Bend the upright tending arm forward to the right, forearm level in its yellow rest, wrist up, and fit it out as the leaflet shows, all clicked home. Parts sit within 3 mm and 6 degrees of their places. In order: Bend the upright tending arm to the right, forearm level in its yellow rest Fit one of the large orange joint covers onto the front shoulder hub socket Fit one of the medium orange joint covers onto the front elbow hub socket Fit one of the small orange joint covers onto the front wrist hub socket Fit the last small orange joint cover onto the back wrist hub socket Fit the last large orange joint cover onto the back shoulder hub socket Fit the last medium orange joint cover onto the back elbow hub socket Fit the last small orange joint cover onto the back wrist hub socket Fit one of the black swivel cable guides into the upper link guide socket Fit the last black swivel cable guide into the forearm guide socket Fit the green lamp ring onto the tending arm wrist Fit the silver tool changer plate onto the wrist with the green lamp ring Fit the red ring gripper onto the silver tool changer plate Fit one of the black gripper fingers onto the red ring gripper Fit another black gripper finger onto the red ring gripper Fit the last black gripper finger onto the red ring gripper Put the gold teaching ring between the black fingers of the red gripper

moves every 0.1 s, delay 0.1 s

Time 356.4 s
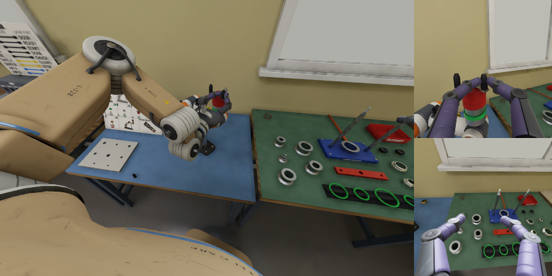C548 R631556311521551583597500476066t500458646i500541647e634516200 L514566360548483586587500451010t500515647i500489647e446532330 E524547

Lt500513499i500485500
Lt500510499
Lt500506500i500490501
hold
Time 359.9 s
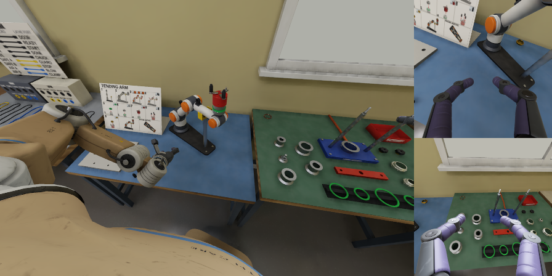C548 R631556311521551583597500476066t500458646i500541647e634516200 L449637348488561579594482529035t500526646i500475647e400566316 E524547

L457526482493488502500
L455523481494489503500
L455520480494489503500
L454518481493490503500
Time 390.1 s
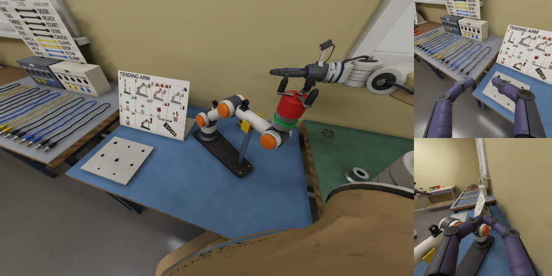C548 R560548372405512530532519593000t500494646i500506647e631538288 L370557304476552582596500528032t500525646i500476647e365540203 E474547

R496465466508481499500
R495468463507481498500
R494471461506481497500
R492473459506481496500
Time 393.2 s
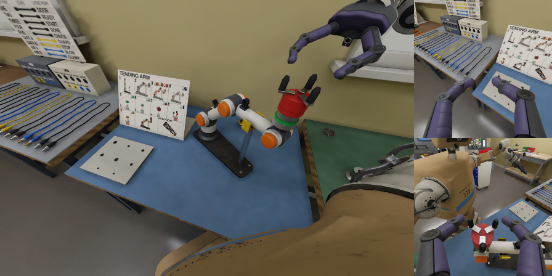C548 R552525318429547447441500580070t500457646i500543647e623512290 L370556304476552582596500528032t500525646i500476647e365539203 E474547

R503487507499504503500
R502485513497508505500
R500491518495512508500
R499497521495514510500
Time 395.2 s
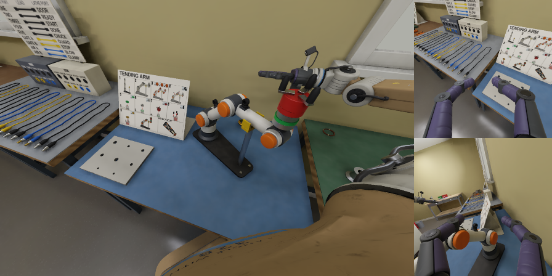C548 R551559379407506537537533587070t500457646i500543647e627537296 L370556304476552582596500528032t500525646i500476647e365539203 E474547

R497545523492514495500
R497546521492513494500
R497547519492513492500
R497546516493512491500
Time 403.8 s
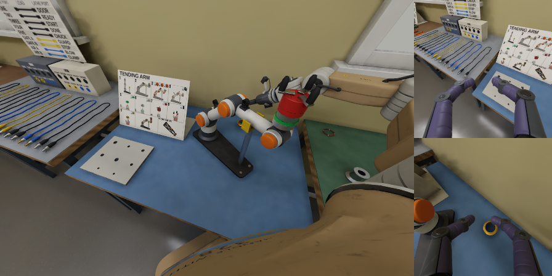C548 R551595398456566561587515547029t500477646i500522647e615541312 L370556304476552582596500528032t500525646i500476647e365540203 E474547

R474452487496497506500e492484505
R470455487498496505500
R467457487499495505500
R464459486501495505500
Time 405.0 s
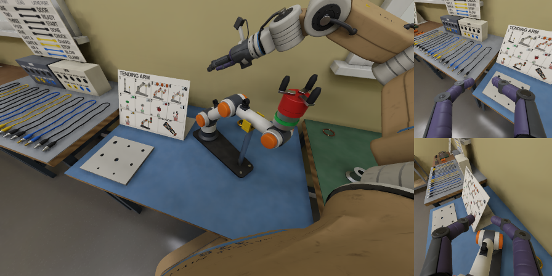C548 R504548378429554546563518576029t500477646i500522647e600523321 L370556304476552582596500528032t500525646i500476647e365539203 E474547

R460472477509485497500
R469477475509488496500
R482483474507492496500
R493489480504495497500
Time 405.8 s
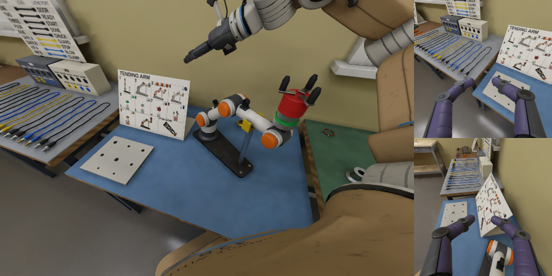C548 R490537365425553539548503588029t500477646i500522647e592516322 L370556304476552582596500528032t500525646i500476647e365539203 E474547

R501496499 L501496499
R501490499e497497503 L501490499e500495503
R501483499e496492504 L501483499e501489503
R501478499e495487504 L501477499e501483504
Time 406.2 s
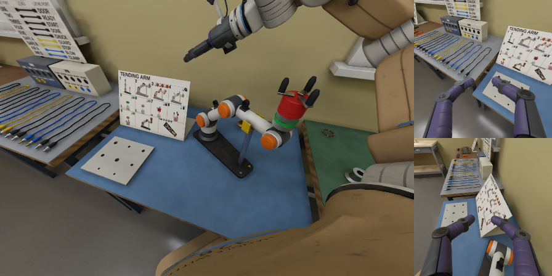C548 R490537366425553539548503588029t500477646i500522647e592517323 L370555304476551582596500528032t500525646i500476647e365540204 E474547

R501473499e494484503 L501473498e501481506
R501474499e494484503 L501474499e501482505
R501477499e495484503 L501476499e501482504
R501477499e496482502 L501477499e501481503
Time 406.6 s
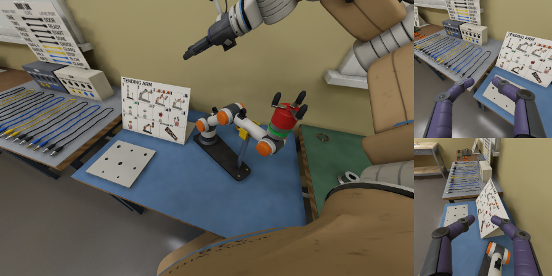C548 R489535366425553539548503588029t500477646i500522647e589519325 L369554305476551582596500528032t500525646i500476647e365541206 E474547

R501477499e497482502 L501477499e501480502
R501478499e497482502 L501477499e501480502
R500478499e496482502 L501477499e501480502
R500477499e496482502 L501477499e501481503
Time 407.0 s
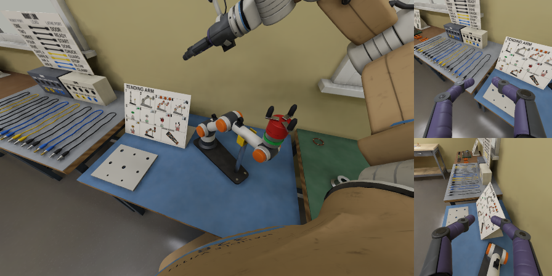C548 R489536367425553539548503588029t500477646i500522647e588521326 L369554306476551582596500528032t500525646i500476647e365541207 E474547

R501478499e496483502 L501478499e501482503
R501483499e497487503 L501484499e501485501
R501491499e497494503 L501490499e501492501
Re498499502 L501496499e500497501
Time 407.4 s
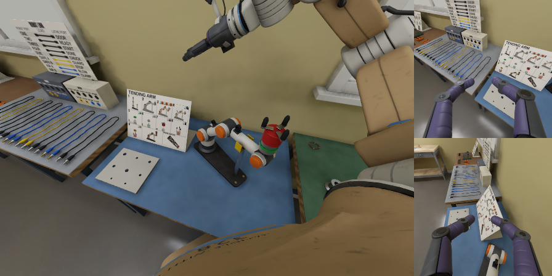C548 R489537368425553539548503588029t500477646i500522647e587524328 L369556306476552582596500528032t500525646i500476647e365544207 E474547

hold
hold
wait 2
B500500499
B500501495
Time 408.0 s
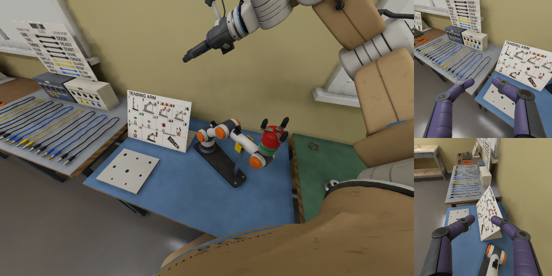C548 R489537368425553539548503588029t500477646i500522647e588524327 L369556306476552582596500528032t500525646i500476647e365543207 E474547

B500501490
B500501485
B499502479
B499503473
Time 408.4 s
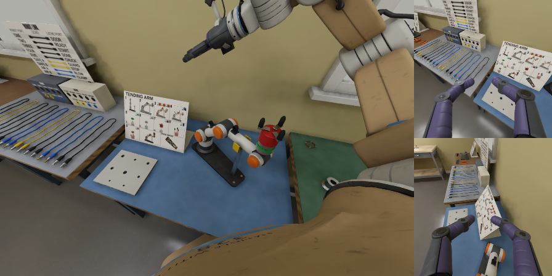C548 R489537368425553539548503588029t500477646i500522647e588524327 L369556306476552582596500528032t500525646i500476647e365543208 E474547

B499503469
B499504464
B499504458
B499505453
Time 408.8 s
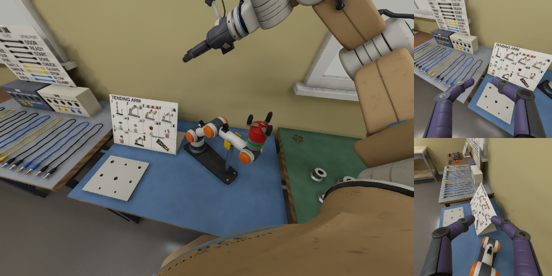C548 R489537368425553539548503588029t500477646i500522647e589524326 L369556306476552582596500528032t500525646i500476647e365543209 E474547

B499505448
B499506444
B499506440
B498506437
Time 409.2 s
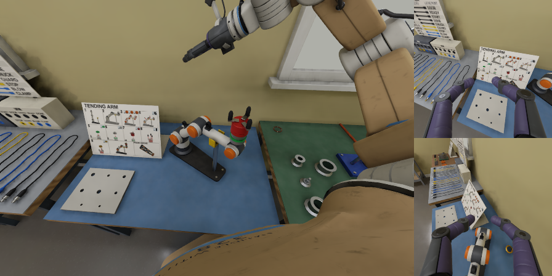C548 R489537368425553539548503588029t500477646i500522647e590524325 L369556306476552582596500528032t500525646i500476647e365543210 E474547

B498507433
L502498499 B498507429
B499507426
B499508425
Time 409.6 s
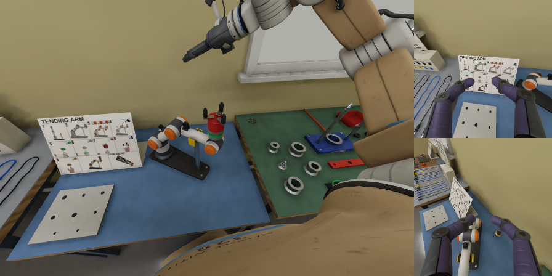C548 R489537368425553539548503588029t500477646i500522647e590524325 L369556306476552582596500528032t500525646i500476647e365543211 E474547

B498508420
B498508419
B498509416
B498509414
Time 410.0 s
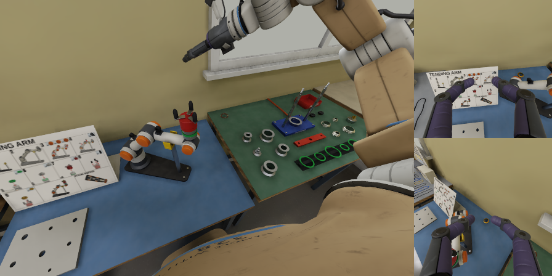C548 R489537368425553539548503588029t500477646i500522647e590524324 L369556306476552582596500528032t500525646i500476647e364543211 E474547

B498508415
B498509413
B498509414
B498509411
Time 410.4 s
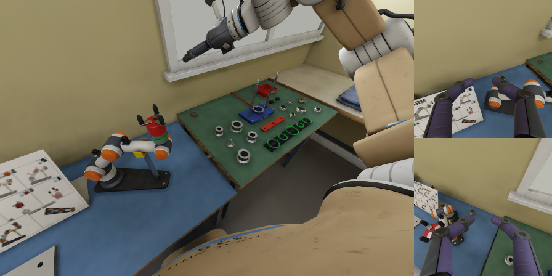C548 R489537368425553539548503588029t500477646i500522647e590524324 L369556306476552582596500528032t500525646i500476647e364543211 E474547

B499509413
B499509413
B498508414
B498508416
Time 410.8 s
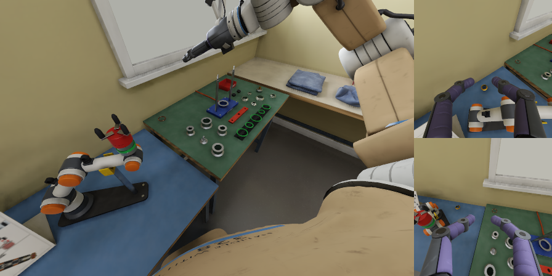C548 R489537368425553539548503588029t500477646i500522647e590524325 L369556306476552582596500528032t500525646i500476647e365543211 E474547

B498509416
B498508420
B498508420
B498508425
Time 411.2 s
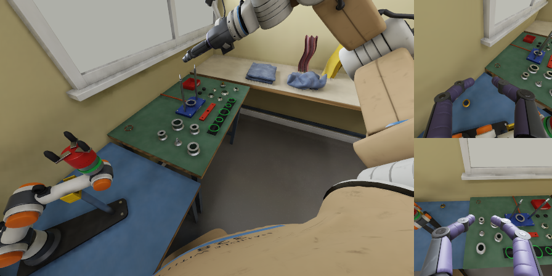C548 R489537368425553539548503588029t500477646i500522647e590524325 L369556306476552582596500528032t500525646i500476647e365543211 E474547

B498507427
B499507429
B499507433
B498506437
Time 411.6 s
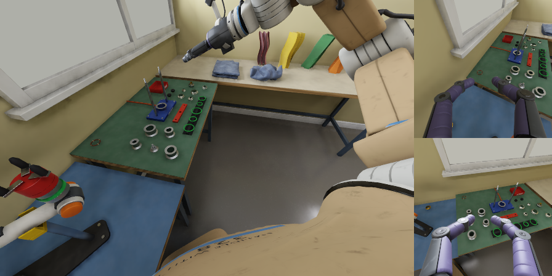C548 R489537368425553539548503588029t500477646i500522647e589524325 L369556306476552582596500528032t500525646i500476647e364543210 E474547

B498506440
B499506445
B499505451
B499505455
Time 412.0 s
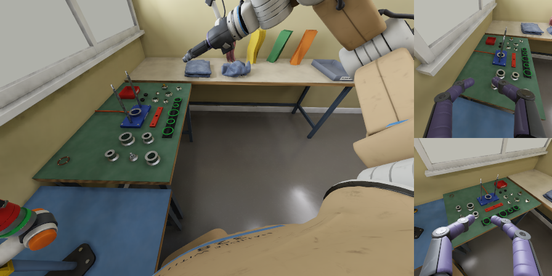C548 R489537368425553539548503588029t500477646i500522647e589524326 L369556306476552582596500528032t500525646i500476647e365543209 E474547

B499504458
B499503463
B499503469
B499503474
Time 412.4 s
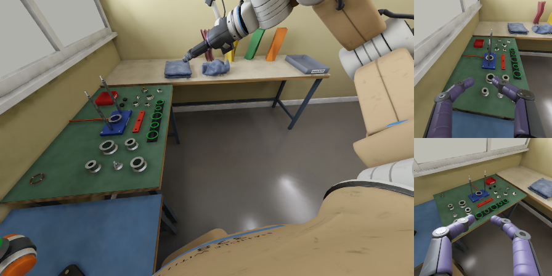C548 R489537368425553539548503588029t500477646i500522647e588524326 L369556306476552582596500528032t500525646i500476647e365543208 E474547

B500502479
B500502485
B500501491
B500500495
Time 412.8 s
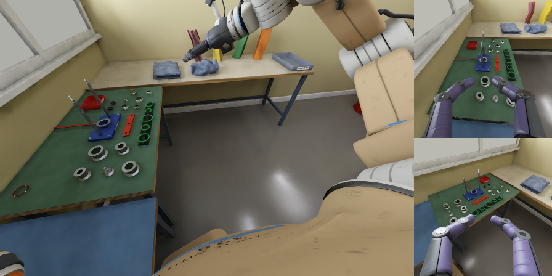C548 R489537368425553539548503588029t500477646i500522647e588524327 L369556306476552582596500528032t500525646i500476647e365543207 E474547

hold
hold
hold
hold
E511500
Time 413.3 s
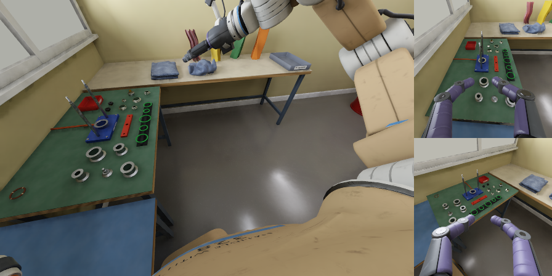C548 R489537368425553539548503588029t500477646i500522647e587524328 L369556306476552582596500528032t500525646i500476647e365543207 E474547

E532500
E563500
E594500
E621500
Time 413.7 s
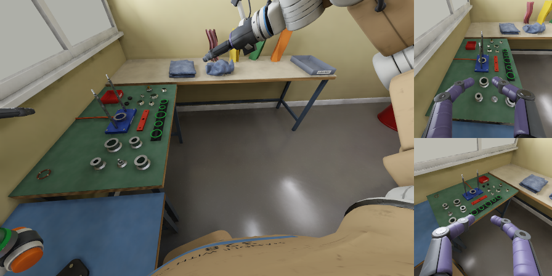C548 R519537367435553554566503575029t500477646i500522647e607524307 L388556333494552586600500507032t500525646i500476647e364543237 E486547

E643500
E656500
E661500
E655500
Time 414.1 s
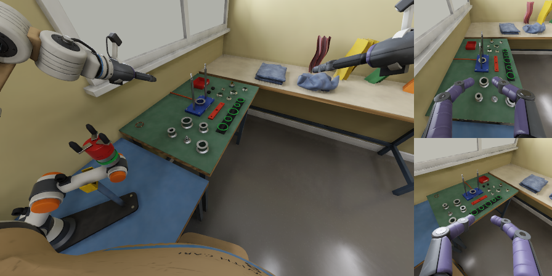C548 R597537329480553582598503522029t500477646i500522647e632524229 L472556379546552572584500446032t500525646i500476647e395543317 E523547

E642500
E619500
E589500
E555500
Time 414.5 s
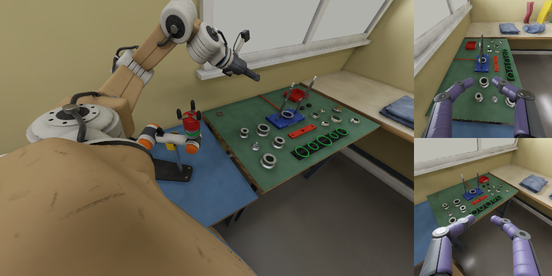C548 R636537264526553580594503467029t500477646i500522647e613524160 L556556372577552537543500410032t500525646i500476647e457543359 E554547

hold
hold
hold
hold
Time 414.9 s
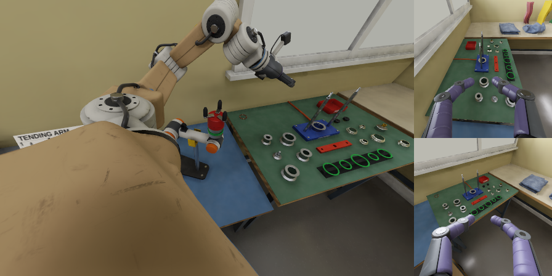C548 R639537251534553578591503458029t500477646i500522647e606524150 L569556366580552530535500406032t500525646i500476647e470543363 E560547

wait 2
R499488493500501500500 L491496494499499499500t500503500i500497500
R502481486499503499500 L482495491498498498500t500515500i500485500e485494501
R511490475498509497500 L468500497495495499500t500518500i500481500
R521507466498515496500 L458508505491492500500
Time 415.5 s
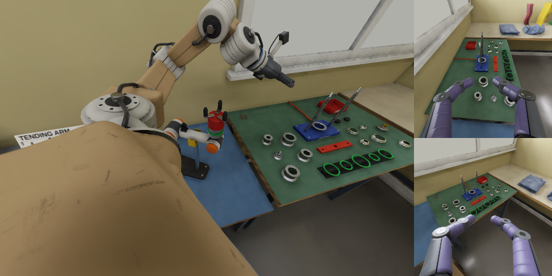C548 R640533247537553576589502455029t500477646i500522647e604521147 L564555364581551530537497407046t500533647i500470647e463541363 E560547

R523523464499517497500 L455515512489491502500
R522532463500516498500 L454519516489490503500
R518535463501515499500 L456521517490490504500
R513535464501514500500 L457523516490490504500t500501500
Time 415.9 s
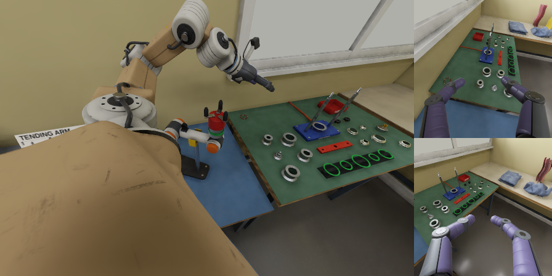C548 R651544231556552564576498435029t500477646i500523647e602529137 L545563370575558533550485415069t500543646i500457647e443540359 E560547

R508529470502512500500 L458525516491491504500
R504522477502509500500 L458528516492492504500
R500512487501505501500 L461530516493494504500
L462532516494495504500
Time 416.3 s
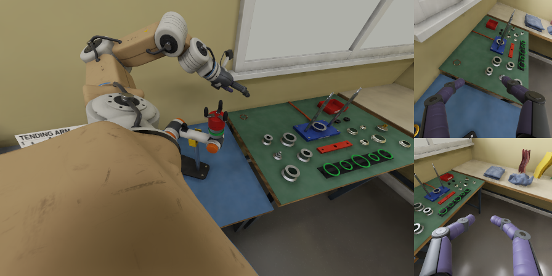C548 R654556220565551556565500424029t500477646i500523647e599534130 L527575378567566535562478424070t500544646i500457647e425533349 E560547

L463533516496496505500
L464534515497496505500
L465536515497497505500e489499490
L466536515497498505500
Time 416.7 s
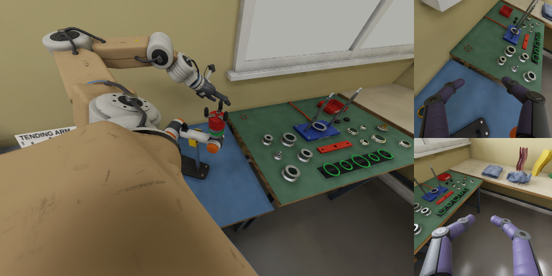C548 R654556220565551556565500424029t500477646i500523647e599534130 L512590385559573534568478430070t500544646i500457647e418530343 E560547

L466536515498498506500
L467536515498498506500
L468537515498499506500
L469537515499500506500
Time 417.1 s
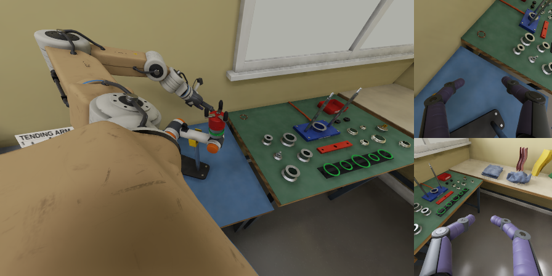C548 R654556220565551556565500424029t500477646i500523647e599534130 L497607392553579532571480432070t500544646i500457647e417530342 E560547

L469537515500500506500
L469538514500500507500
L469538514500500507500
L470537515500500506500
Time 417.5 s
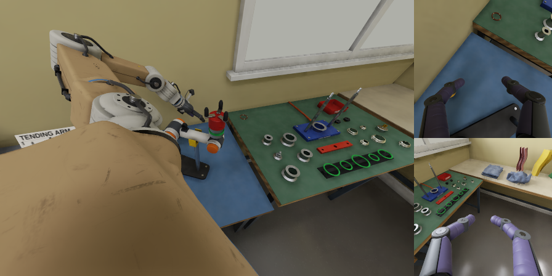C548 R654556220565551556565500424029t500477646i500523647e599534130 L484624398545584531572486432070t500544646i500457647e421532345 E560547

L469538515500501507500
L470539515500501507500
L471539515501501507500
L472537515501501507500
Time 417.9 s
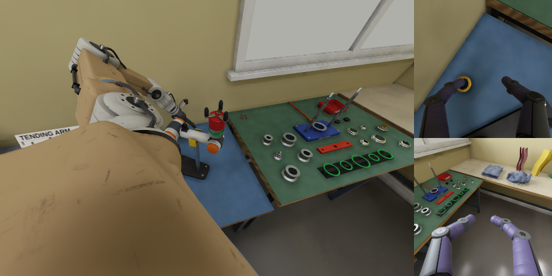C548 R654556220565551556565500424029t500477646i500523647e599534130 L471642406537588530572493431070t500544646i500457647e427540351 E560547

L473535513501501507500
L478530511501501506500
L487517506
hold
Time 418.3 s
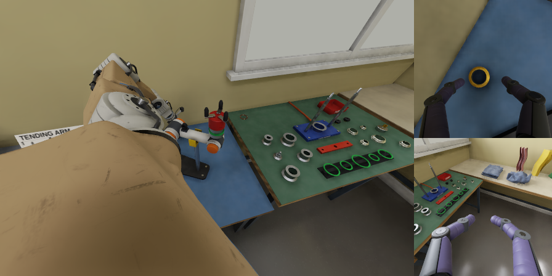C548 R654556220565551555565500424029t500477646i500523647e599534130 L461657411530591529571499429070t500544646i500457647e434549354 E560547

hold
hold
hold
hold
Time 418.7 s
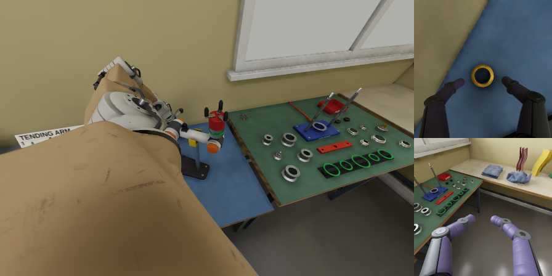C548 R654556220565551555565500424029t500477646i500523647e599534130 L460657411530591530571500429070t500544646i500457647e434548355 E560547

R500500498 L500499500
R500500497 L501499500
hold
hold
hold
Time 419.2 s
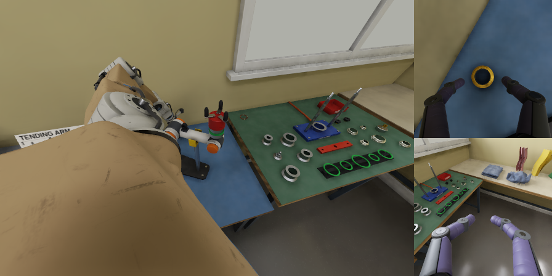C548 R655556219565551555565500424029t500477646i500523647e599534130 L461657412530591530571500429070t500544646i500457647e435549355 E560547

L502507501
L504515503
L504519504
L503517503
